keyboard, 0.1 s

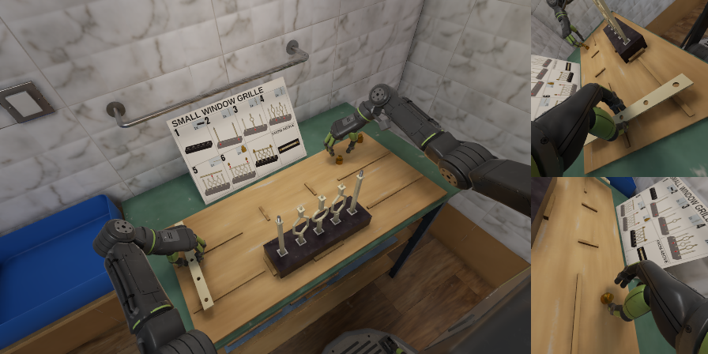R 199 660 690, -1 100 0, -100 -1 0, 40, tips 15 19 124, 24 74 126, 6 74 125, -10 40 66, -21 39 59. L -265 670 315, 0 100 0, -87 0 -49, 19, tips 15 -29 124, 24 -63 126, 6 -64 125, -10 -43 56, -22 -41 51. Base. Camera 731, -7 74 66, 100 10 0

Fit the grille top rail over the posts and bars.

L> d4 r8 w1 q1 x15
